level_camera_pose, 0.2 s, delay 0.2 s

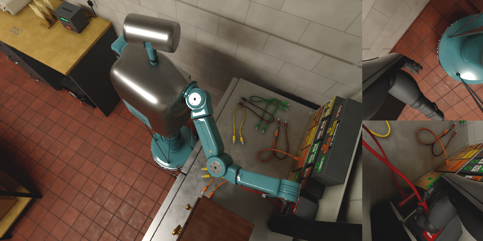R 417 1047 33, 18 78 -61, 41 50 76, 4, tips 18 33 106, 18 59 108, 7 45 62. L -281 1624 812, -45 66 -60, -29 -75 -60, 96, tips 15 12 123, 21 -106 124, 4 -106 125. Base. Camera 2282, -4 92 39, 100 5 0
R604762258518578439541550576004t500500500i500500500m500500500 L430906453455566440471425440096t500500500i500500500m500500500 B500500500

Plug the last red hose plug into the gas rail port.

R606762257518578439541550576000t501505498i502492494
